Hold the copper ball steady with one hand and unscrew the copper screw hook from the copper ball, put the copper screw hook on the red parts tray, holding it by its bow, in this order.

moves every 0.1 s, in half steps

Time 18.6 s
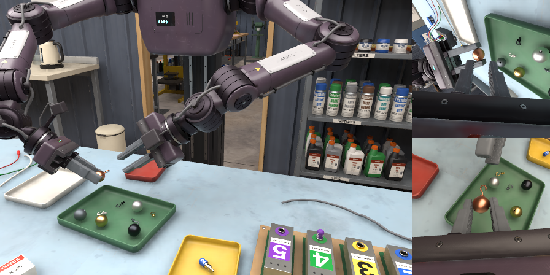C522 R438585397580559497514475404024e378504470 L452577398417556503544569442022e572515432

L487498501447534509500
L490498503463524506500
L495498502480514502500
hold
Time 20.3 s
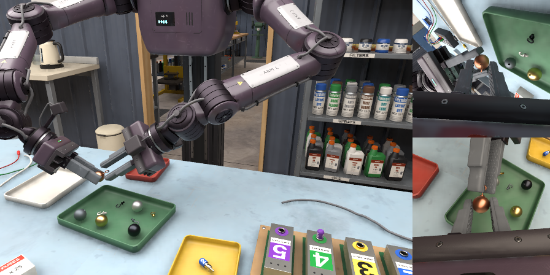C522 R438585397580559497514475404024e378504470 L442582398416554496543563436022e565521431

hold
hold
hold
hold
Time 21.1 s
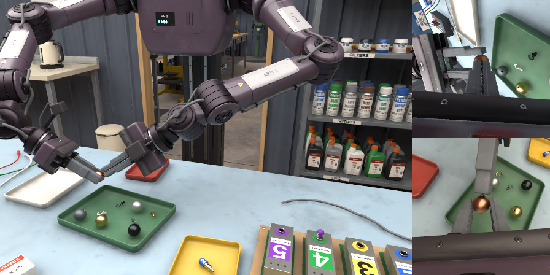C522 R438585397581559497514475404024e378504470 L442582398416554496553581476002e565524433

L503496503594440504500e492522514
L501498503594440504500
L502498501594440504500
L504498502595440504500
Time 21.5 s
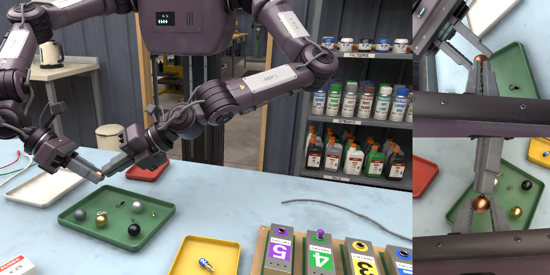C522 R438585397581559497514475404024e378504470 L442582398416554496543570557002e564530438

L504496502595440504500
L503496503594440504500
L503496503594440504500
L503498503594440504500
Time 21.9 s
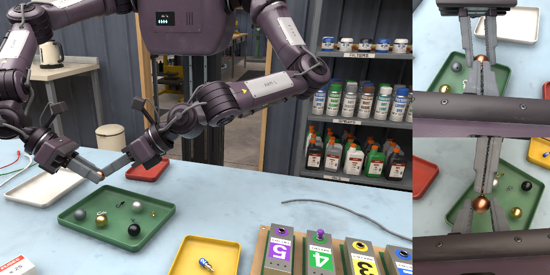C522 R438585397581559497514475404024e378504470 L442582398416554496502511599002e562536443

L504498502595440504500
L504496502595440504500
L504496502594440504500
L504496502594440504500e478520517
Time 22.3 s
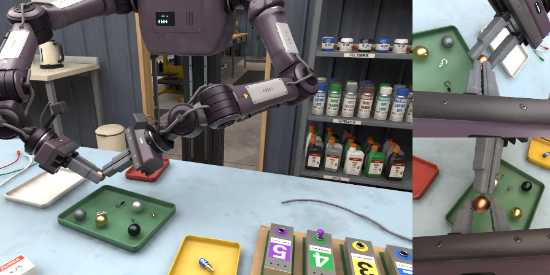C522 R438585397581559497514475404024e378504470 L442582398416554496460444573002e558542449

L503496503595440504500
L504496502595440504500
L504496502593440505500
L504496502593440505500
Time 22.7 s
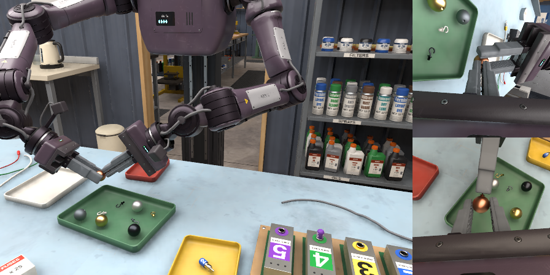C522 R438585397581559497514475404024e378504470 L442582398416554496446416496002e552547454

L504496502595440504500
R495500502 L504494502595440504500
L504494502572454503500
L504496502533480503500
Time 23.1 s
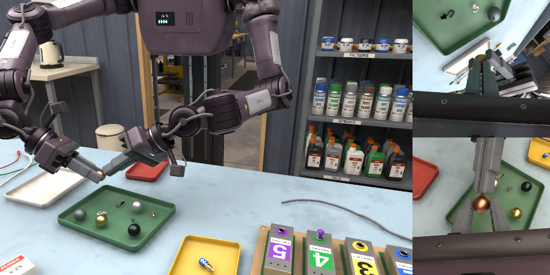C522 R438584397581559497514475404024e378504470 L442582398416554496465441427002e546551459

hold
L504496502500500500500
hold
hold
L501498503500500500500
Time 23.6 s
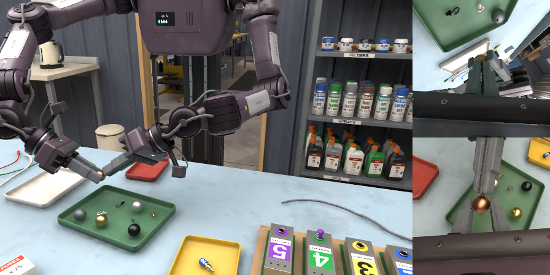C522 R438585397581559497514475404024e378504469 L442582398416554497467444424002e545551459

hold
hold
hold
L504496502498502499516
hold
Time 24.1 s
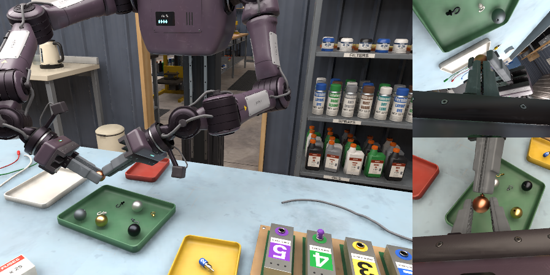C522 R438585397581559497514475404024e378504469 L442582398416554497467445423002e545551459

hold
hold
L499498502497502501500
L499496502468520500500
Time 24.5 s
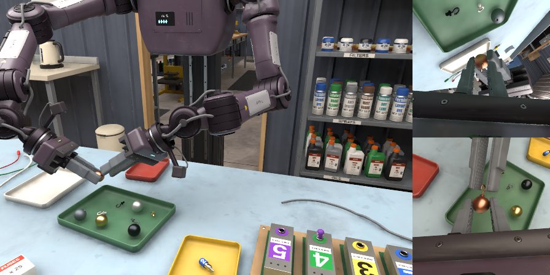C522 R438585397580559497514475404024e378504470 L442582398416554497465442426018e545551459

L501496503427546498500
L504496502406560496500
L504498502400562496500
L501498503400562496500
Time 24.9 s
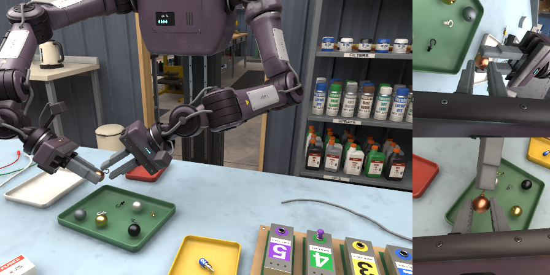C522 R438585397580559497514475404024e378504470 L442581398416554496446416500018e552548455

L498498504400564496500
L499498502400564496500
L501498503400562496500
L501498503402562497500
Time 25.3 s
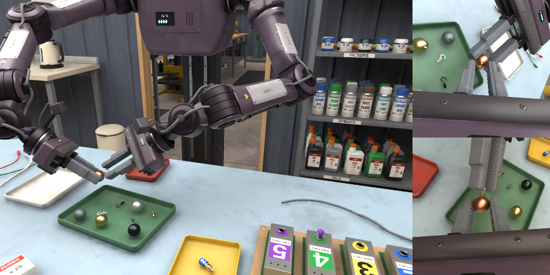C522 R438585397581559497514475404024e378504470 L442581398416554496464449578018e558542449

L501498503401564494500
L501500503401564494500
L499500502400562496500
L499498502400562496500
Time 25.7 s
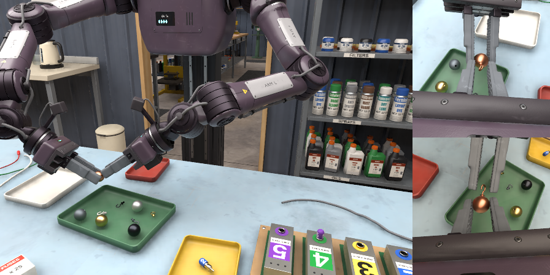C522 R438585397580559497514475404024e378504470 L442582398416554496509521597018e562536443

L501498503400564496500
L501498503400564496500
L501498503402562497500
L498498504400564496500
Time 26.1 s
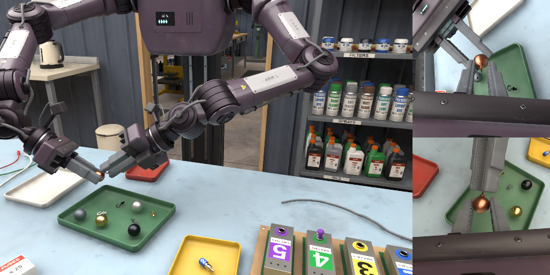C522 R438585397580559497514475404024e378504470 L442581398416554496547577543018e565530438

L499500502400564496500
L499498502400564496500
L502498501400562496500
L501498503402562497500
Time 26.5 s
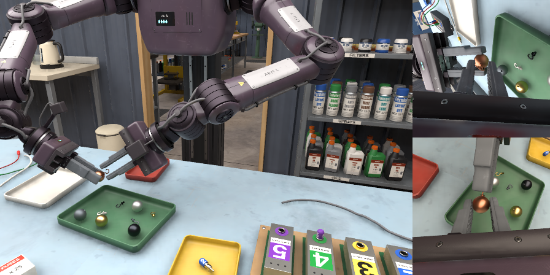C522 R438585397580559497514475404024e378504470 L442582398416554496550575456018e566524433

L500500504402564497500
L499498502400564496500e493468475
L499498502400562496500
L499498502400562496500
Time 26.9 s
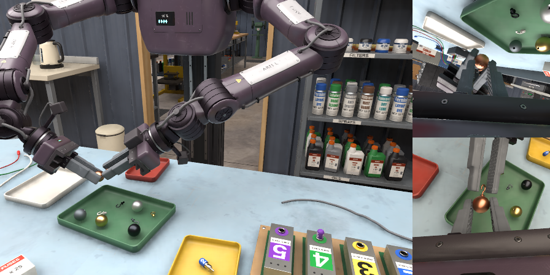C522 R438585397580559497514475404024e378504470 L442582398416554496515517403018e566517429

L500500504400564496490
L501498503400564496500
L501498503403562495482
L499498502432544498500
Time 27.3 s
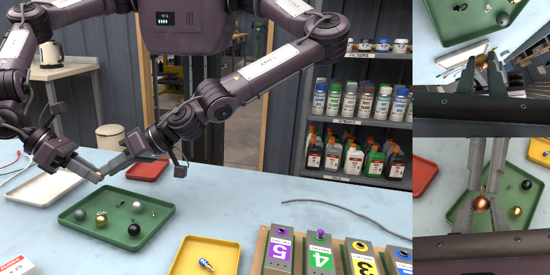C522 R438585397580559497514475404024e378504470 L442582398416554496471448420013e565511425

L498500504472520499500
hold
hold
L501498503530480501500
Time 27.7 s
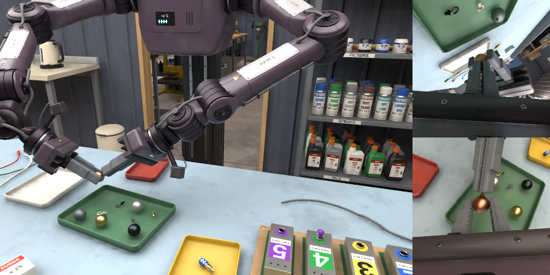C522 R438585397580559497514475404024e378504470 L442582398416554497469446422002e564510425

L501498503570454503500
L501498503594440504500
L501498503600438504500
L501498503600436504500
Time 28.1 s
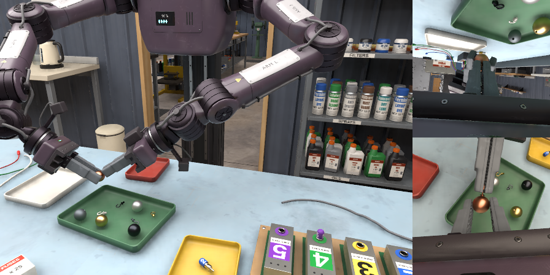C522 R438585397581559497514475404024e378504470 L442582398416554496511511401002e565516428

L501498503598436503500
L501498503598436503500
L501498503600438504500e497524514
L503498503599438506500
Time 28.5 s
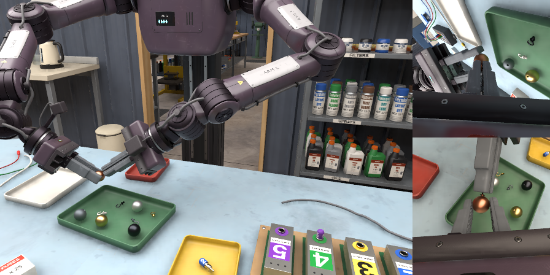C522 R438585397581559497514475404024e378504470 L442582398416554496548572450002e566522432

L503498503600436504500
L501498503600436504500
L501498503598438503500
L501498503598438503500
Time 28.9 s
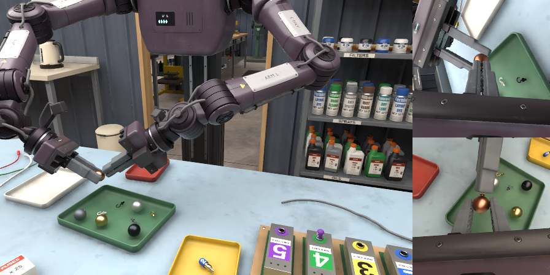C522 R438585397581559497514475404024e378504470 L442582398416554496550579536002e565528436

L503498503600436504500
L503498503600436504500
L503496503597438505500
L503496503599438506500e485522515
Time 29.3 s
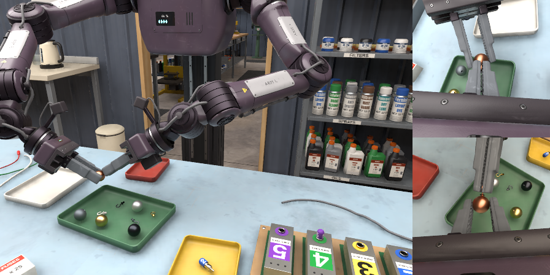C522 R438585397581559497514475404024e378504470 L442582398416554496513527596002e563535442

L501496503600438504500
L501496503600438504500
L503496503598436503500
L504496502598436503500
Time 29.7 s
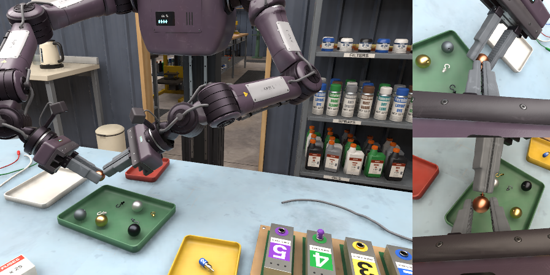C522 R438585397581559497514475404024e378504470 L442581398417555496466454582002e559540447

L504496502599438506500
L504496502599438506500
L504498502600436504500
L504496502600436504500
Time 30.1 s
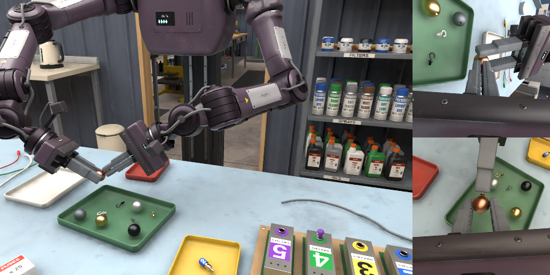C522 R438585397581559497514475404024e378504470 L442581398416554497446416507002e554546453

L504496502599438506500
L504496502597438505500
L504496502597438505500
L504496502570456503500
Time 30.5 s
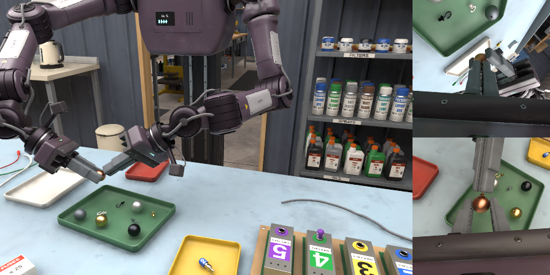C522 R438585397581559497514475404024e378504469 L442581398416554497464439429002e546551459

L504496502530482501500
hold
hold
L501498503500500500500
hold
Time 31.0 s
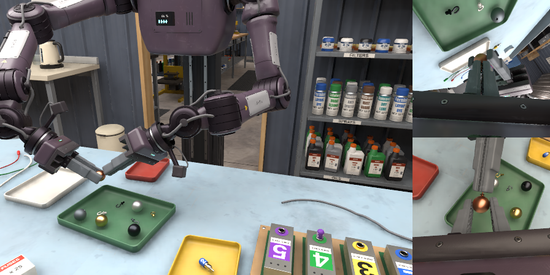C522 R438585397581559497514475404024e378504469 L442581398416554497468444423002e545552460

hold
hold
L504496502498502499516
hold
hold
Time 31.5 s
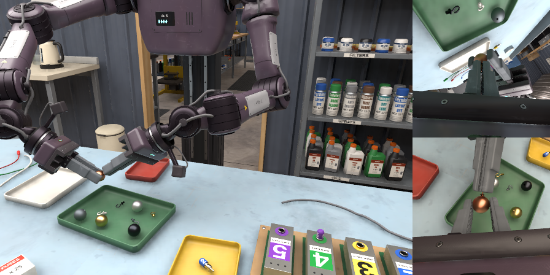C522 R438585397581559497514475404024e378504470 L442581398416554497467445423005e545552460

hold
hold
hold
L499500502491504501500
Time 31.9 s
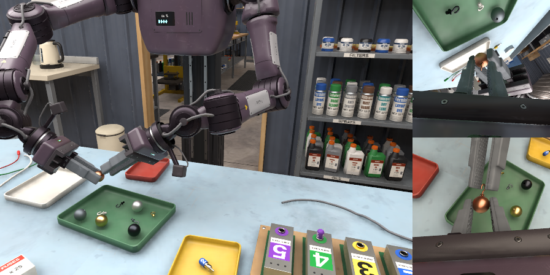C522 R438585397580559497514475404024e378504470 L442581398416554497467444424018e545551460

L502498501455526499500
L504498502419552497500
L504498502405562496500
L502498501401562494500
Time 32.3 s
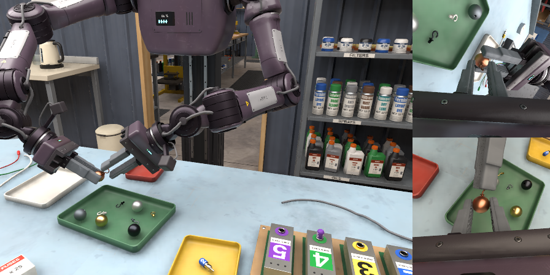C522 R438585397580559497514475404024e378504470 L443581398416554497447417484018e550549456

L499498502400562496500
L499498502400564496500
L501498503400564496500
L501498503400564496500
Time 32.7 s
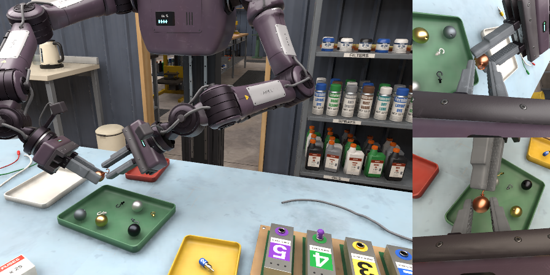C522 R438585397580559497514475404024e378504470 L442581398416554497458440568018e557543450

L501498503400562496500
L501498503400562496500
L500498504403564495500
L499500502401564494500
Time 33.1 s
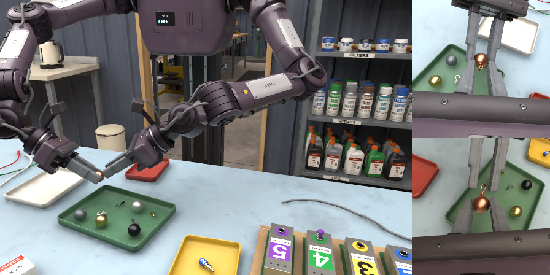C522 R438585397580559497514475404024e378504470 L442581398416555497501508600018e561537444

L500500500400562496500
L501498503402562497500
L500496504400564496500
L499498502400564496500
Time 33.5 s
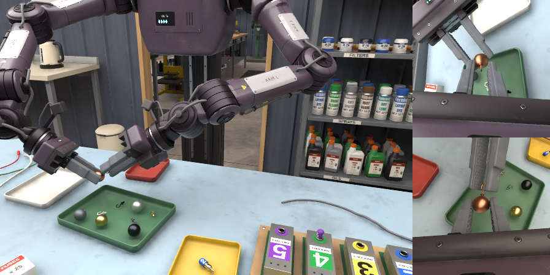C522 R438585397580559497514475404024e378504470 L442581398416554496543570557018e564531439

L499500502400564496500
L502500501400562496500
L501498503402564497500
L501498503402564497500
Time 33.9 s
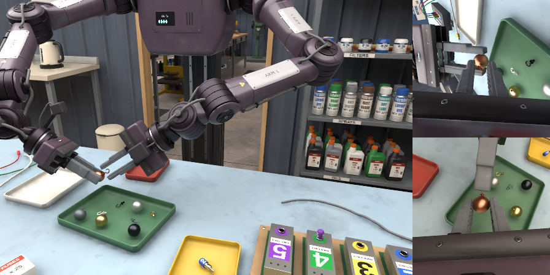C522 R438585397580559497514475404024e378504470 L442581398416554496553580471018e566525434

L499498502400562496500
L498500504400562496500
L499498502400564496500
L501498503400564496500e493468475
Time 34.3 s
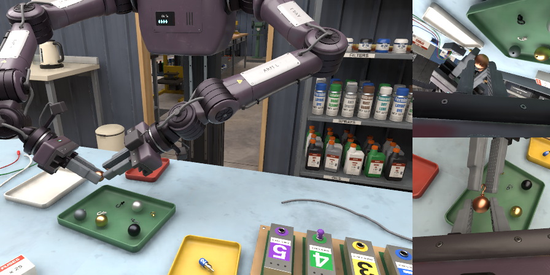C522 R438585397580559497514475404024e378504470 L442581397416554496523529407018e566519430

L501500503400564496500
L498500504402564497490
L498498504402564497500
L501498503408558497482
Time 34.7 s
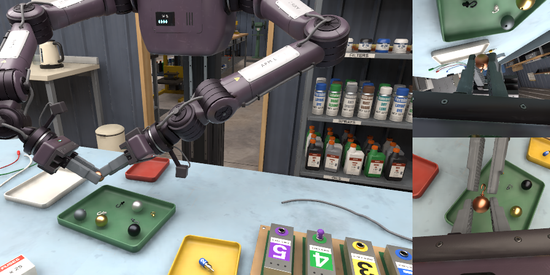C522 R438585397580559497514475404024e378504470 L442582398416554497476457413018e565512426

L501498503442536498500
L501498503479512498500
hold
L500500504506496500500
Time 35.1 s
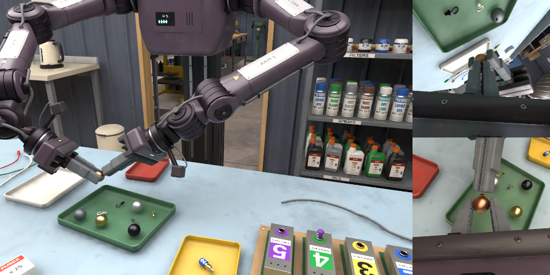C522 R438585397581559497514475404024e378504470 L442582398416554496468444424002e564510425

L501500503542474502500
L501498503581450503500
L501498503597438505500
L501498503597436505500
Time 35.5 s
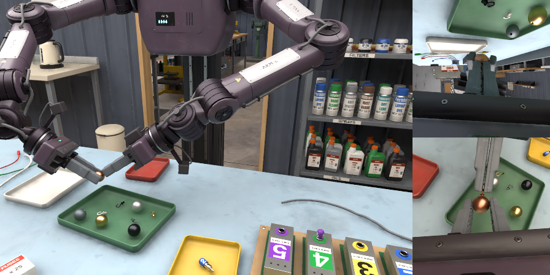C522 R438585397581559497514475404024e378504470 L442582398416553496503498400002e565515427

L501498503598438503500
L501498503600438504500
L501498503600436504500
L501498503598436503500
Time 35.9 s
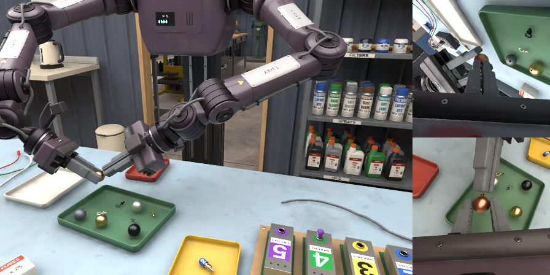C522 R438585397581559497514475404024e378504470 L442582398416554496544564438002e566521431

L501498503598438503500
L501498503600438504500
L501498503600436504500e492522514
L501498503598436503500
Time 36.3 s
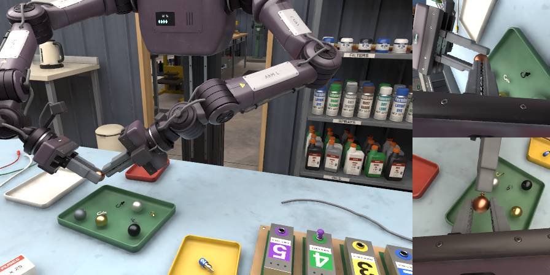C522 R438585397581559497514475404024e378504470 L442581398416554496552582522002e565527435

L503498503598438503500
L503498503599436506500
L503498503600436504500
L503496503600438504500
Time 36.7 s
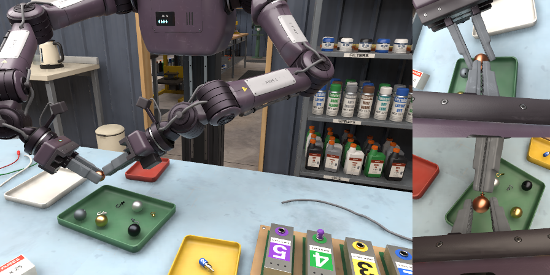C522 R438585397581559497514475404024e378504470 L442581398416555496521538590002e564533440

L502496501600438504500
L502498501598438503500
L503496503598436503500
L503496503599436506500
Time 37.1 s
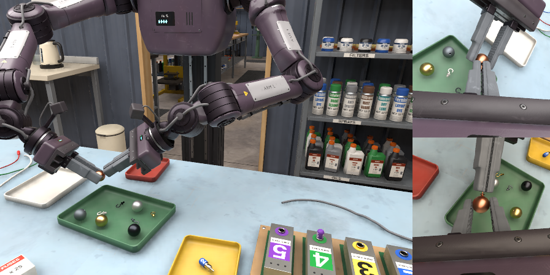C522 R438585397581559497514475404024e378504470 L442581398416555496473466590002e560539446

L503496503599438506500
L504498502598438503500
L504496502600436504500
L504496502599436506500
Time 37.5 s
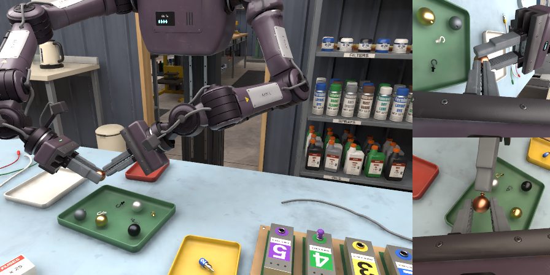C522 R438585397581559497514475404024e378504470 L442581398416554496446419522002e554546452

L504496502599438506500
L504496502597438505500
L504496502600438504500
L504496502594442504500
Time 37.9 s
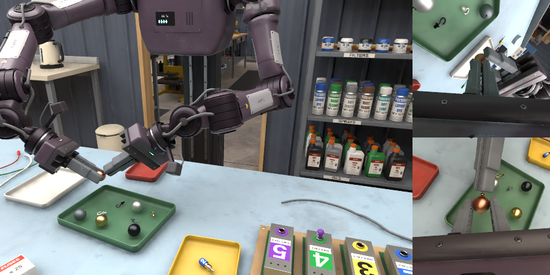C522 R438585397581559497514475404024e378504469 L443581398416554497459433438002e547550458

L504496502558464502500
L504496502519486501500
hold
hold
